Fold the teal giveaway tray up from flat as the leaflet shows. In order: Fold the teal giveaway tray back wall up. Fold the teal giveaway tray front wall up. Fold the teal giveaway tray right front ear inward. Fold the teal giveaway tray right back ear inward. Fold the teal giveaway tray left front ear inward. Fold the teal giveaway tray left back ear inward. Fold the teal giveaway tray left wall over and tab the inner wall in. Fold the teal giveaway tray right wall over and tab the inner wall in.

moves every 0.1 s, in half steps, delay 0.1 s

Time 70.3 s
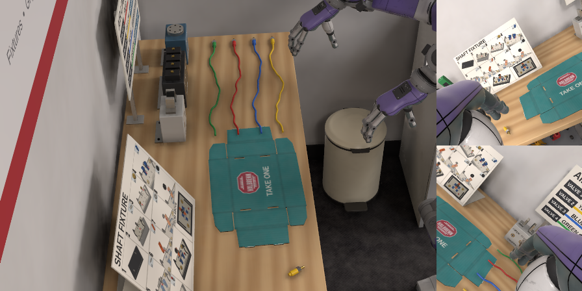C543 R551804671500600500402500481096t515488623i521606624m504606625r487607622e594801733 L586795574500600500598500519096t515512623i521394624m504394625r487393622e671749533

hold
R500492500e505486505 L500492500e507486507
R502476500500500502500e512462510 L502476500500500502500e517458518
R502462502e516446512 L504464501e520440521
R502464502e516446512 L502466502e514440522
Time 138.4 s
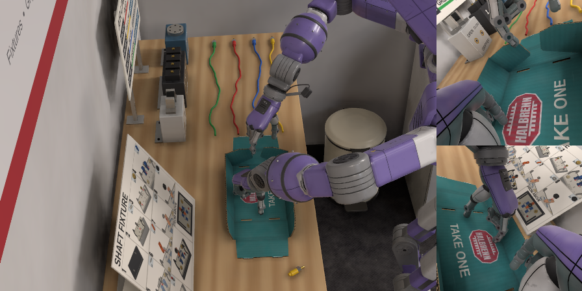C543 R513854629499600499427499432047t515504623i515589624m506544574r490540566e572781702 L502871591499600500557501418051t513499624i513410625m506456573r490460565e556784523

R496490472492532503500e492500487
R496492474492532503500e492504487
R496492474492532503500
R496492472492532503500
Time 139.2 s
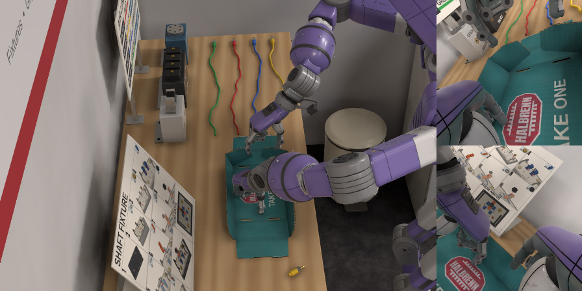C543 R513849618492599491405490472047t515504623i515589624m506544574r490540566e568784696 L502871591499600500557501418051t513499624i513410625m506456573r490460565e556783523

R496490474494530503500
R496496485496518503500
hold
hold
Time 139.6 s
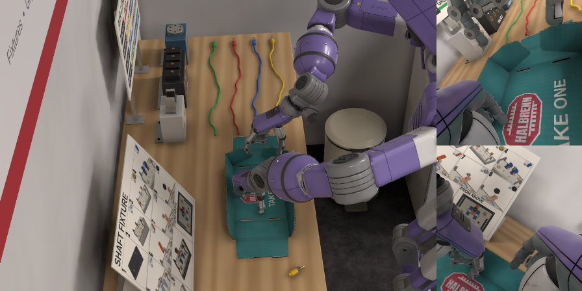C543 R512847613486598489401486495047t515504623i515589624m506544574r490540566e565785690 L502871591499600500556501417051t514499624i513410625m506456573r490460565e556784523

hold
Ri500501500
Rt500495500i500507499m500501505r500500501
Rt498482498i502521494m499510521r499502515
Rt500469491i504528491m498544540r498525542
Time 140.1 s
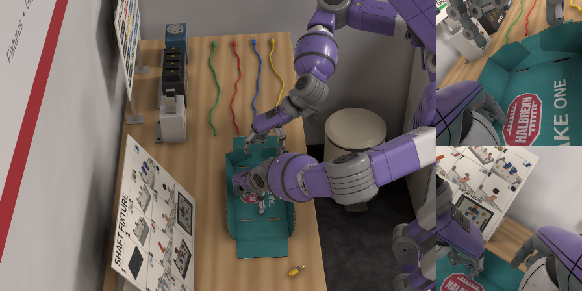C543 R512847613486598489401486495052t515501623i515593624m506544578r490540567e565785690 L502871591499600500557501417051t514499624i513410625m506456573r490460565e556784523

Rt500470487i505527488m498577529r498561546
Rt499478486i504521488m499575509r499587519
Rt501489491
hold
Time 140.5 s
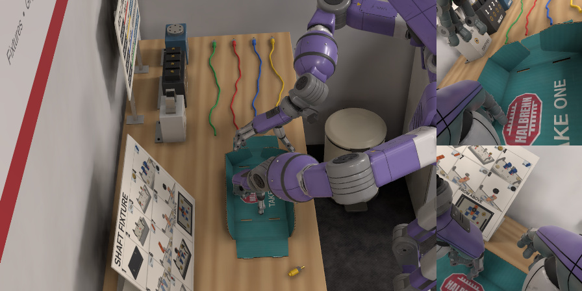C543 R512847613486598489401486495096t514467610i520626610m504622612r488613614e565785690 L502871591499600500557501417051t514499624i513410625m506456573r490460565e556784523

Rt501498497r500509495
Ri503495505m500496506r497496506
R498502498i505507495r496500502
Ri505509493m501496506r496503500
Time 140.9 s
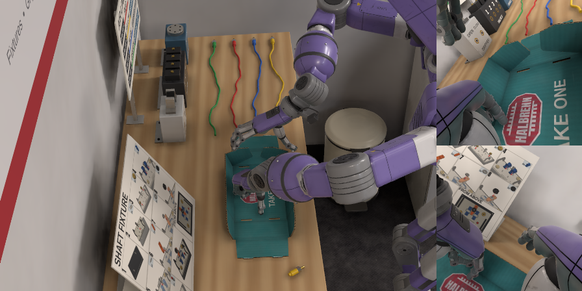C543 R512847613486598489401486495096t515464606i522628608m504630610r487630606e565785690 L502871591499600500557501417051t514499624i513410625m506456573r490460565e556784523

Ri503511492m501498504r498507496
Ri501506495m500500502
Ri500504497m500502501r500505497
Ri500504496m500504500r500504497
Rm500504500r500504497
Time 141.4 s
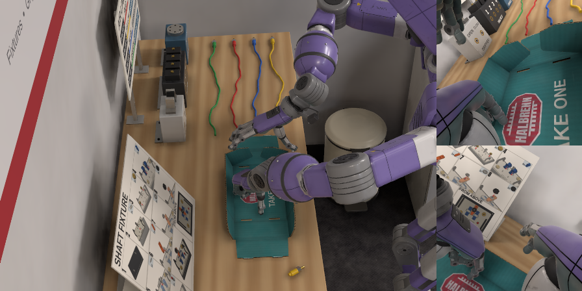C543 R512847613486598489401486495096t515464606i527640600m504626616r483634605e565785690 L502871591499600500557501417051t514499624i513410625m506456573r490460565e556784523

Rm500504499r499504498
Rm500505498
Rm500505498r500503498
Rm500504499r500504496
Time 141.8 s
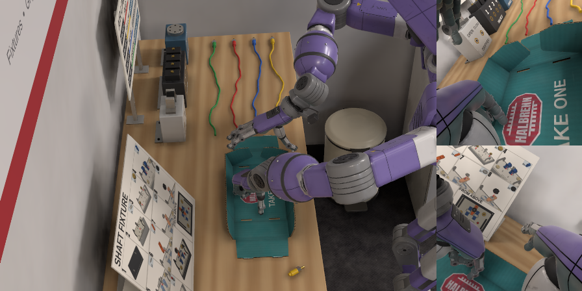C543 R512847613486598489401486495096t515464606i527643597m504633615r482641601e565785690 L502871591499600500557501417051t514499624i513410625m506456573r490460565e556784523

Rm500504499
R496506501m500504499
R500526500m500504498
R504546499500502502500m500505498
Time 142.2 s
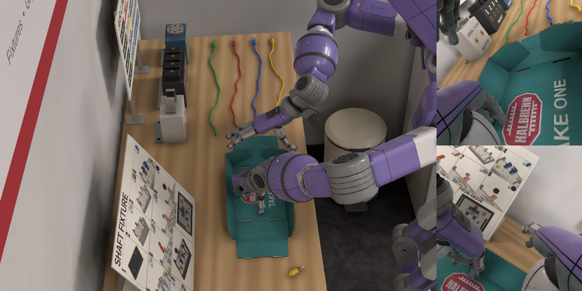C543 R512848613486598489401485495096t515464606i527643597m504639613r482645598e565785690 L502871591499600500557501417051t514499624i513410625m506456573r490460565e556784523

R506556499501502504500m500505497
R504554499501500506500e499532496
R502546500e499526496
R496534501499500504500m500501499e500522498
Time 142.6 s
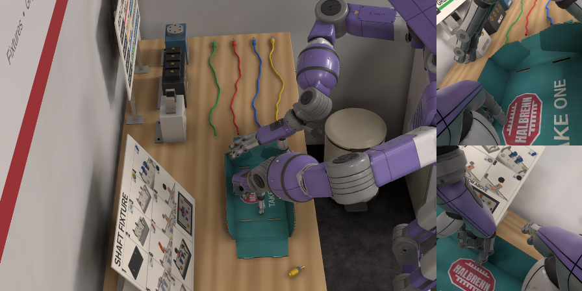C543 R514858613483598489402483496096t515464606i527643597m504644610r482645598e565792689 L502871591499600500557501417051t514499624i513410625m506456573r490460565e556783523

R484522501
R472508500
R467502499502500498500
R469504499501500496500
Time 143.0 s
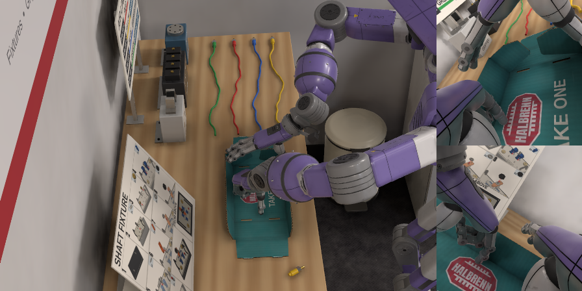C543 R511862613481598488402481496096t515463605i527643597m504645610r482645598e565795688 L502871591499600500557501418051t513499624i513410625m506456573r490460565e556784523

R478504499499500494500
R486504500499500494500
Rt500501501
hold
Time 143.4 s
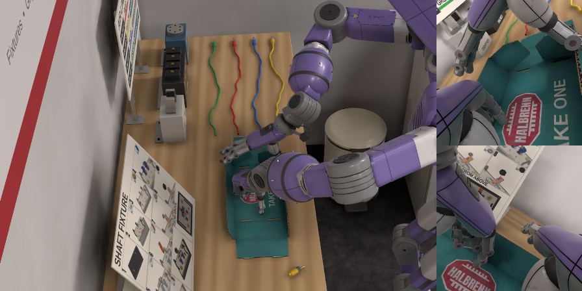C543 R508862613487598489401486496096t515463605i527643597m504645609r482645598e564795687 L502871591499600500557501418051t513499624i513410625m506456573r490460565e556784523

R492504499500500500500
hold
hold
R490504502501500494500
R486506500502500488500
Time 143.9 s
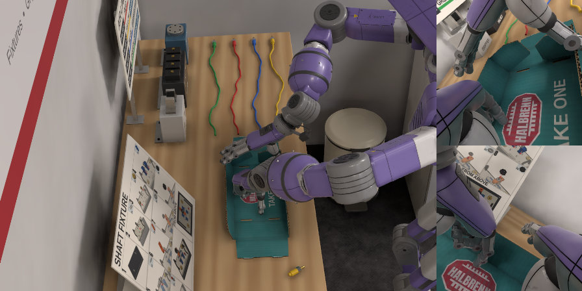C543 R508862613487598489401486496096t515463605i527643597m504645609r482645598e564795687 L502871591499600500557501418051t513499624i513410625m506456573r490460565e556784523

R486510500501500484500e496488486
R490514500501500484500e496490485
R492512499500500486500
R494510499500500490500
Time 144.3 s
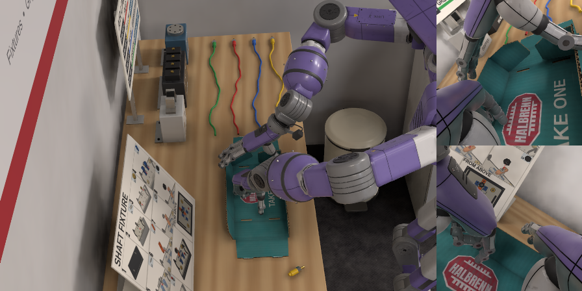C543 R507863613498599490400498495096t515463605i527643597m504645609r482645598e563792684 L502871591499600500557501418051t513499624i513410625m506456573r490460565e556783523

hold
hold
R494504501
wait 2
R498506500
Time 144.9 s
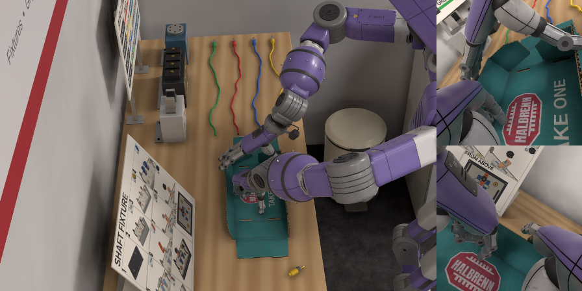C543 R507864613503599490400502495096t515463605i527643597m504645609r482645598e563792683 L502871591499600500557501418051t513499624i513410625m506456573r490460565e556783523

R502508500
R504510501500500502500
R506512501501500504500
R508516501499500504500m500499502
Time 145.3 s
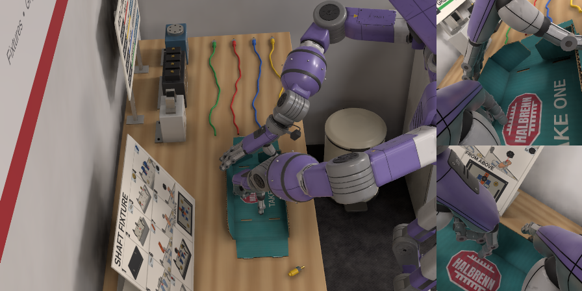C543 R508864613502599490400501495096t515463605i527643597m504646609r482645598e563793684 L502871591499600500556501417051t513499624i513410625m506456573r490460565e556783523

R508518501499500504500
R508520499501500506500m499496504
R506524501m499493506
R504528501501502504500m499494505
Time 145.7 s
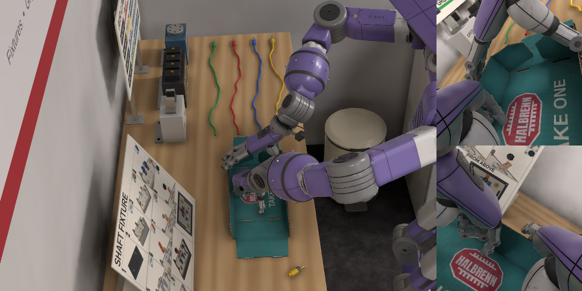C543 R510865612499599489400499495096t515463605i527643597m504647608r482645598e563793685 L502871591499600500557501418051t513499624i513410625m506456573r490460565e556783523

R502532502
R502532502501500504500
Rm501499500
hold
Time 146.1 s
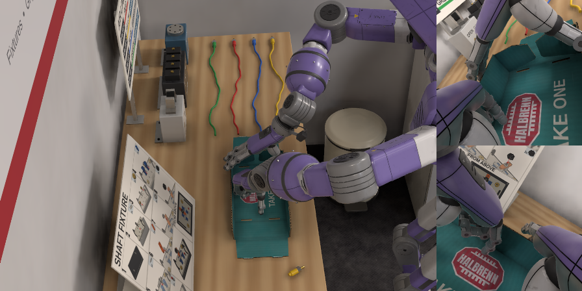C543 R511865612499599489400498495096t515463605i527643597m503646610r482645598e563794685 L502871591499600500557500418051t513499624i513409625m506456573r490460565e556783523

Rm502499500
Rm502498501
Rm501497503 L509518493
L509478493t502499500i502499500
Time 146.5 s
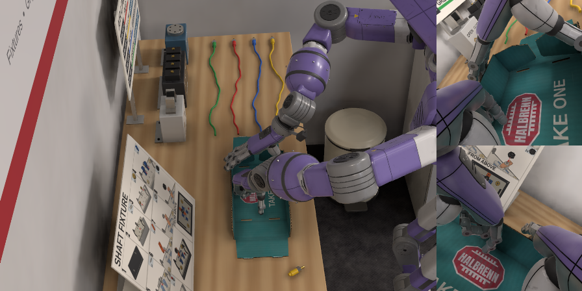C543 R511865612500599489400499496096t515463605i527643597m505646608r482645598e563794685 L502871591499600500557500418051t513499624i513409625m506456573r490460565e556783523

L507436493502500498500t503503500i502500501m500500501r500500501
L505406491502494500500t501503500i501498500
L515426481502484500500
L527462467500474500500
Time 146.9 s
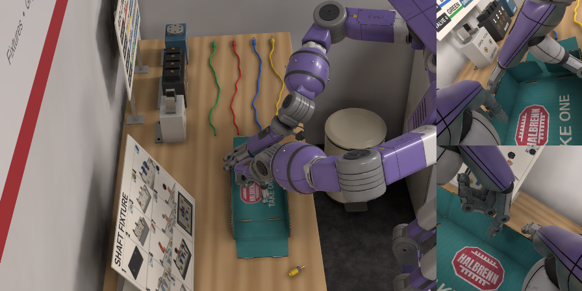C543 R510865612500599489400500495096t515463605i527643597m505645609r482645598e563794685 L505857588499600500559500419053t515499624i515407625m506456574r490460566e560777519

L536488456500466498500
L537502454500464498500
L537504454500464498500
L535504454500464498500
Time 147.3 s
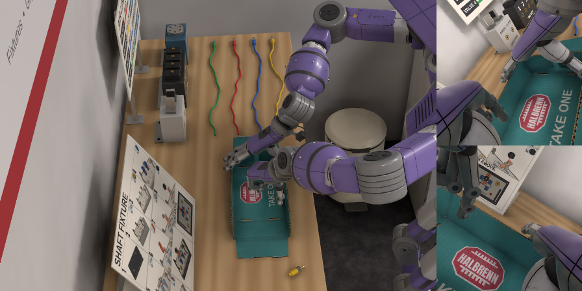C543 R510865612500599489400500495096t515463605i527643597m505645609r482645598e563794685 L513854579500600500577500437054t515500624i515407625m506456574r490460566e568770510

L535504454500462500500
L536502456500464500500
L529524463500472498500
L511566480500486498500
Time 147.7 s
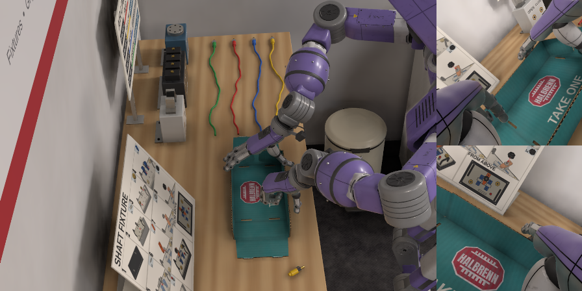C543 R510865612500599489400499495096t515463605i527643597m505645609r482645598e563794685 L521854569499600501592501460054t515500624i515407625m506456574r490460566e579776500

L485578494500498498500
L451546500500508500500
L432514507500514500500
L433502523500514500500e452484544
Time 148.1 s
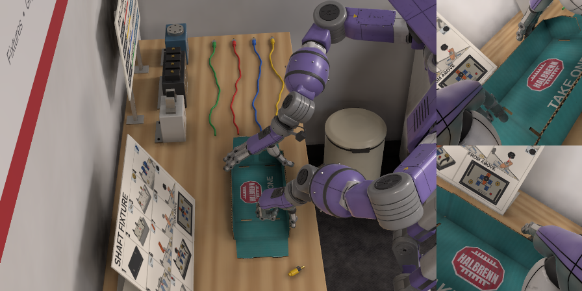C543 R510865612500599489400500495096t515463605i527643597m505645610r482645598e563794685 L516866568500600500592500460054t515500624i515407625m506456574r490460566e575780502

L442500544500514500500e449486551
L461502561500514500500e450492555
L476502569500512500500t500498500
R500530502 L496502565500508500500
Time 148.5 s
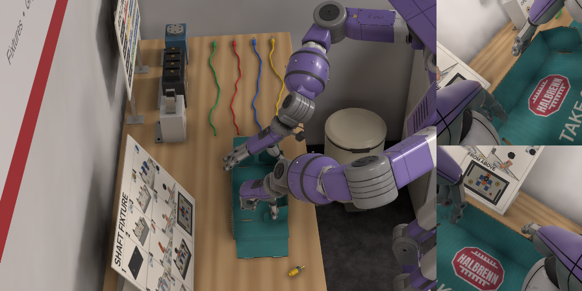C543 R510865612500599489400500496096t515463605i527643597m505645610r482645598e563794685 L506865578500600500587500450055t515501624i515407625m506456574r490460566e564776513

L513500559t500497500
L525502545
L519496527
L490480500t502500500
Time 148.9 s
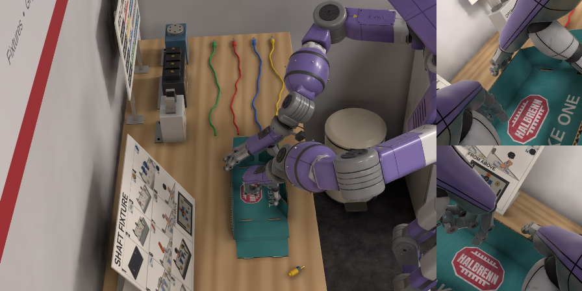C543 R510865612500599489400500496096t515463605i527643597m505645610r482645598e563794685 L510865589500600500585500448052t514499624i515407625m506456574r490460566e559777519

L468466479
L463454469500500500500
L465456461500496500500
L471480444500486500500t500501500
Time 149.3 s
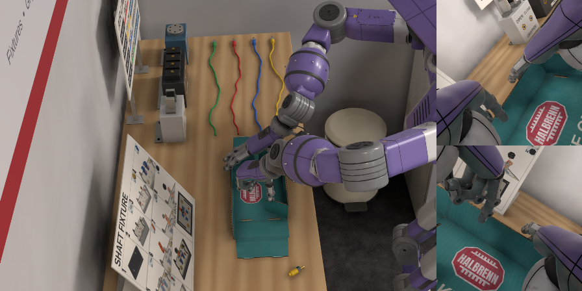C543 R510865612500599489400500495096t515463605i527643597m505645610r482645598e563794685 L504856585500600500586500448052t516499624i515407625m506456574r490460566e561771519

L473498431500478500500
L472504427500476498500
L471504430500476498500
L471504430500476500500
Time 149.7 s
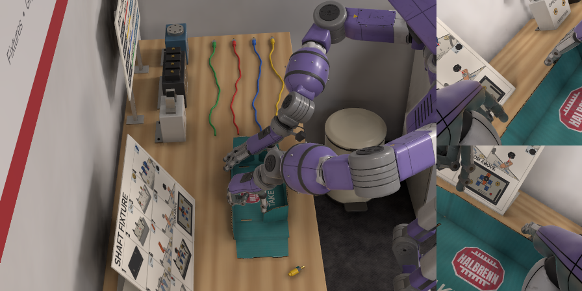C543 R510865612500599489400500496096t515463605i527643597m505645610r482645598e563794685 L499855570500600501593500463053t515499624i515407625m506456574r490460566e565770514

L479520443498480500500
L489556469e493536493
Re500514500 L510568488500504500500
L541540489500518500500
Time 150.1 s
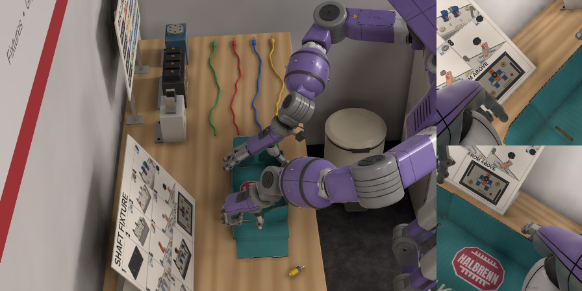C543 R510865612500599489400500496096t515463605i527643597m505645610r482645598e563794685 L496863561500600500596500473053t515499624i515407625m506456574r490460566e567774511

L560510493500528500500
L562504510500532500500
Rm499501499 L547502531500530500500
Rm499502498 L530502548500530498500i500502501
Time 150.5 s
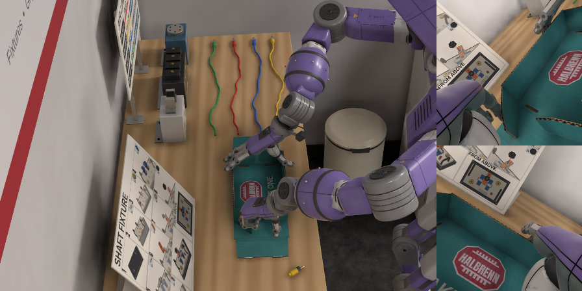C543 R511865612500599489400500495096t515463605i527643597m505644611r482645598e563793685 L508865561499600500589500454054t515499624i515405625m506456574r490460566e572776505

Rm498503498 L511504555500532498500i500502501
Rm499501499 L493504556502530498500
R496502501500500500500m500500501 L496502501500500500500
Rm501498502
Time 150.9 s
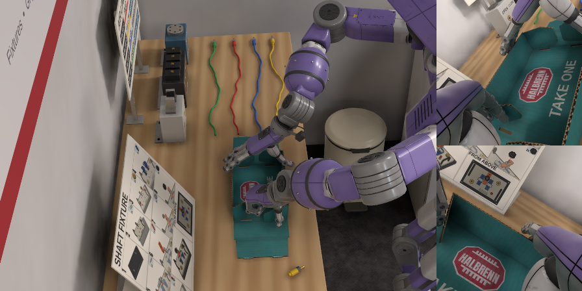C543 R511865612502599489400501495096t515463605i527643597m504647608r482645598e563793685 L510865572500600500577500437052t515499624i515408626m506456574r490460566e567772511

Rm501496504
Rm501495504
hold
Rm501497502 L500502500
